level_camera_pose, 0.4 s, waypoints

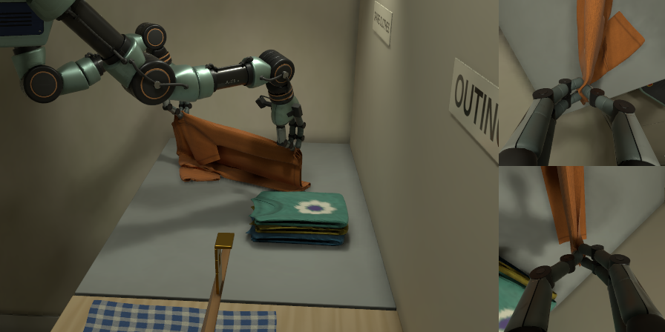R 120 490 1597, 23 90 37, 53 -43 73, 0, tips 0 -7 145, 12 4 146, -12 5 146. L -187 467 1819, 33 93 15, -55 31 -77, 0, tips 0 8 145, 12 -5 147, -12 -6 147. Base. Camera 628, 1 33 95, 100 -2 0
R530622649523590537553457573000t500500500i500500500m500500500 L453617705533593515445531423000t500500500i500500500m500500500 B500500500

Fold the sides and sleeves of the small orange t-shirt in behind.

R533616654529586541550449570000t500524485i500481490m500481489 L457610709529594520445533423000t500475485i500520489m500521488
